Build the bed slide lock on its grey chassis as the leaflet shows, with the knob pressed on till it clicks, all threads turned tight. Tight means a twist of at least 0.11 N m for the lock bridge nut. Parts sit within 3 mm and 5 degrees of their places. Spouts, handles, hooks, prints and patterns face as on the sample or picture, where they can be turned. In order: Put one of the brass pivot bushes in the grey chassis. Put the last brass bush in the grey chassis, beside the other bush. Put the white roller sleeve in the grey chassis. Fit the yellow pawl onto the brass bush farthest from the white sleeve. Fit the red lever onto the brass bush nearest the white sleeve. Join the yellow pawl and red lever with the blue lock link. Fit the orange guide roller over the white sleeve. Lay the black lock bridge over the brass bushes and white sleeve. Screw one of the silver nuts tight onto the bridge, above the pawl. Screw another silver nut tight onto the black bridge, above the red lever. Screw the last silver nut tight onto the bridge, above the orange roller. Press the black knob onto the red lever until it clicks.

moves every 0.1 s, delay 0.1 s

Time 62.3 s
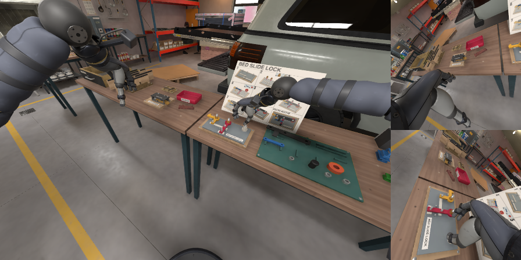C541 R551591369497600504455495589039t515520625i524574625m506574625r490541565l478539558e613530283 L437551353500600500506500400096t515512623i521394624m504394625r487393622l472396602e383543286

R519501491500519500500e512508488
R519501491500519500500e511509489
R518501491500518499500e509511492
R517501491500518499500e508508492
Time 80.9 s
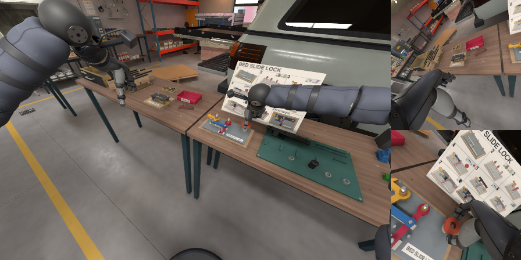C541 R560595373501600501548499588045t515515625i524575625m506575625r490543556l478541551e604533294 L437551353500600500506500400096t515512623i521394624m504394625r487393622l472396602e383543286

R538486494500504500500t500496500i500506500r500499503l500499503
R549495493500505500500t500498500r500498507l501498506e524503476
R553501492501506500500r500499504l500499504e524505475
R554504492501507500500l500500503
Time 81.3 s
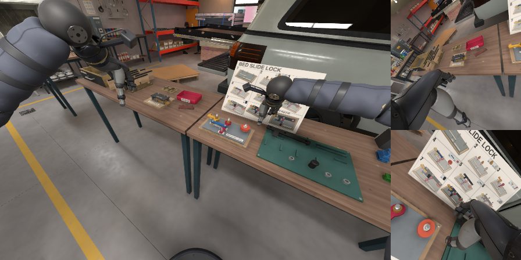C541 R579592370501600501554499584055t515511625i524581625m506582625r490541562l478540556e614534284 L437551353500600500506500400096t515512623i521394624m504394625r487393622l472396602e383543286

R554505492501507499500i499501500r500500502l500500502
R554506492500506499500r500500502
R551509492500505499500r500500502
R538515495501504500500r500500502l501500501e510509486
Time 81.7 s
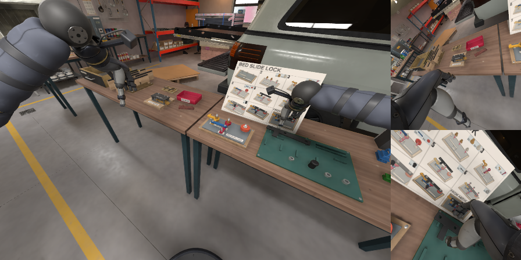C541 R602594367502600502562498579055t515511625i523582625m506582625r490541564l478540558e622540274 L437551353500600500506500400096t515512623i521394624m504394625r487393622l472396602e383543286

R524521497501503500500e505506493
R510519499
R502515499r500500501l500499501
R500508499
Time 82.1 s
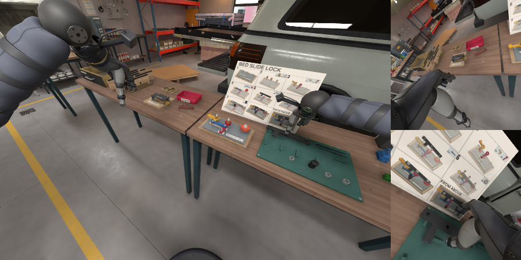C541 R609602366502600503564497577055t515511625i523582625m506582625r490541565l479539559e624542272 L437551353500600500506500400096t515512623i521394624m504394625r487393622l472396602e383543286

hold
hold
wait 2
R500504500500501500500t500505500i500495500m500495500
R500509500
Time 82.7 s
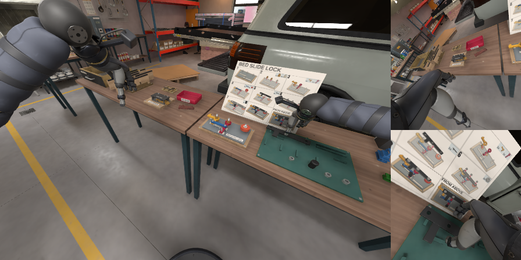C541 R609603366502600503564497577055t515511625i523582625m506582625r490541566l478539560e624542272 L437551353500600500506500400096t515512623i521394624m504394625r487393622l472396602e383543286

R500512500t500505500m500495500
R500511501t500504500i500495500m500495500
R500509500t500504500i500495500m500495500
R500505500t500504500i500495500m500495500
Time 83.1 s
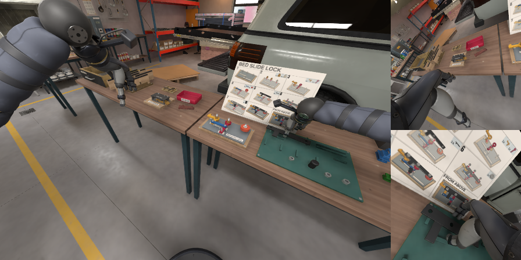C541 R609607366502600503564497576045t515517625i523577625m506576625r490541566l478539560e623544273 L437551353500600500506500400096t515512623i521394624m504394625r487393622l472396602e383543286

R500503500t500504500i500495500m500495500
R500501500t500505500i500495500m500495500
Rt500505500i500495500m500495500
Rt500505500i500495500m500495500
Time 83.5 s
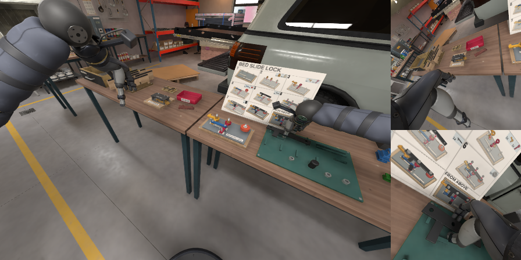C541 R609609366502600503564497576033t515521625i523570625m506570625r490541566l478539560e623544273 L437551353500600500506500400096t515512623i521394624m504394625r487393622l472396602e383543286

Rt500505500i500495500m500501500
Rt499500500i500498500
Rt500508498i500497499m500496499r500500499l500501499
Rt501516495i499493497m500491497r500500497l501500498
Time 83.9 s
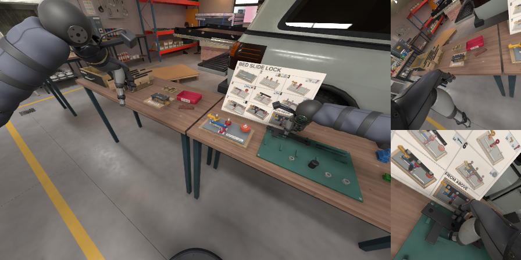C541 R609609366502600503564497576028t515524625i524567626m506568625r490541566l478539559e623544273 L437551353500600500506500400096t515512623i521394624m504394625r487393622l472396602e383543286

R500498500t502523493i499490497m500488496l501501497
R500494500i499490497m500490496r500500497
R499488500i499489497r500500497l501500497
R499482500r500500497l500500498
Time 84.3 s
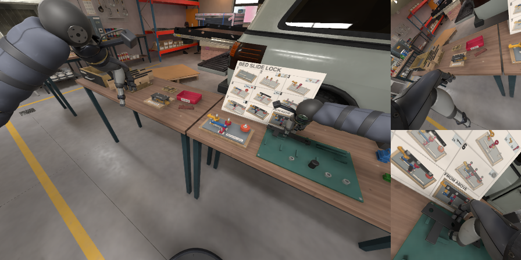C541 R609607366502600503564497576025t515526624i524566625m507566625r490541562l479540556e623544272 L437551353500600500506500400096t515512623i521394624m504394625r487393622l472396602e382543286

R497474500r500500497l500500498
R492469502r500500497l500500498
R478473506499499500500e491486511
R463480510499498500500r500501497l500501498e485483519
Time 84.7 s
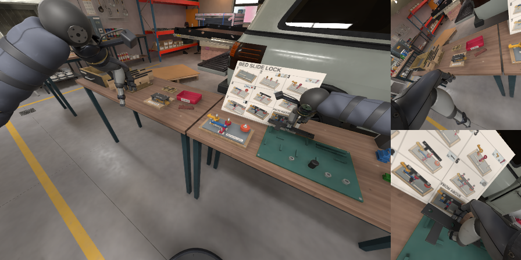C541 R604596368501600502564497577025t515526624i524566625m507566625r490540559l479539554e622540274 L437551353500600500506500400096t515512623i521394624m504394625r487393622l472396602e382543286

R453488513499498500500e480485525
R449494514499498500500e477489528
R448496514500497500500r499501499l500501499e474489529
R449496514500497501500
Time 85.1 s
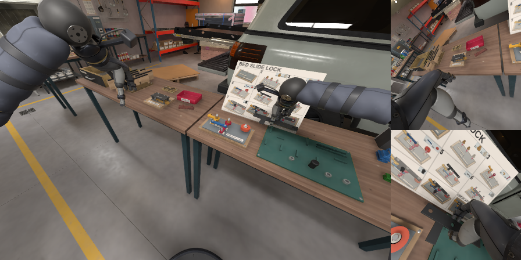C541 R586593372501600501562498579025t515526624i524566625m507566625r490541557l478541552e615535282 L437551353500600500506500400096t515512623i521394624m504394625r487393622l472396602e383543286

R449496513500497501500
R448496513500497501500t503521493r500501499l500501499
R448495514500497500500e465493526
R449496514499497500500e463494525
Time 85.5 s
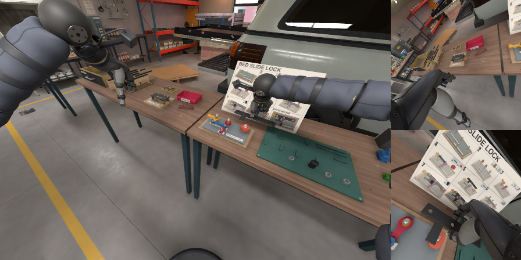C541 R564591379500600501558499581024t516526624i524566625m507566625r490542556l478542551e603532294 L437551353500600500506500400096t515512623i521394624m504394625r487393622l472396602e383543286

R453496513e464496522
R459499511500499501500e468499518
R470506508
R480512505500499501500
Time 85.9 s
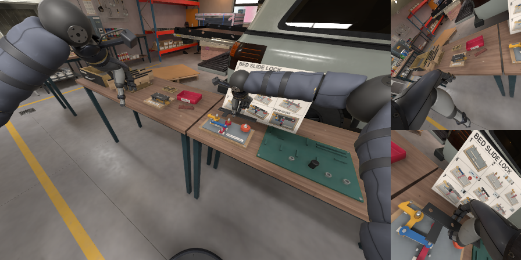C541 R544592384500600500556500583024t516526624i524566625m507566625r490543556l478542551e585531305 L437551353500600500506500400096t515512623i521394624m504394625r487393622l472396602e383543286

R491513502
R498512500
R500506500
hold
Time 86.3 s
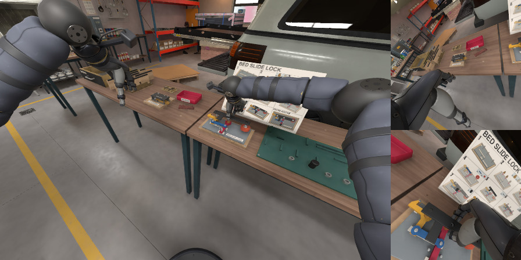C541 R541597385500600500556500583024t516527624i524566625m507566625r490543556l478542551e583534307 L437551353500600500506500400096t515512623i521394624m504394625r487393622l472396602e383543286

hold
R500499499
hold
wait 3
R500499500498500499500
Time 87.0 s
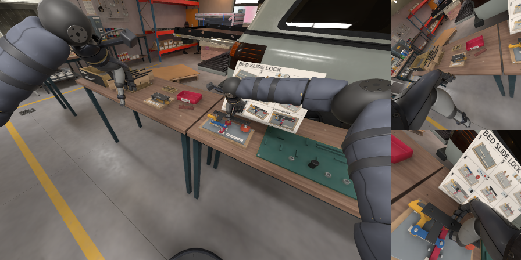C541 R541597385500600500555500583024t516527624i524566625m507566625r490543556l478542551e584534307 L437551353500600500506500400096t515512623i521394624m504394625r487393622l472396602e383543286

R501499501496499498500
R500501501497499498500
R500502501498500498500
R500502500
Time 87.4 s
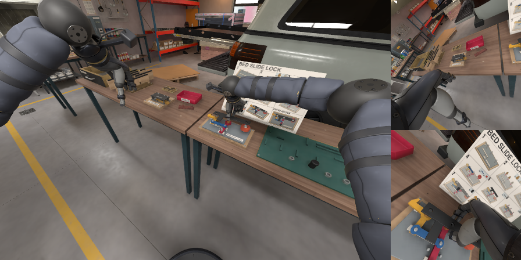C541 R541597385502600496555502584024t516527624i524566625m507566625r490543556l478542551e582534308 L437551353500600500506500400096t515512623i521394624m504394625r487393622l472396602e383543286

R500502500
R500503499501500502500
R501503499502500503500
hold
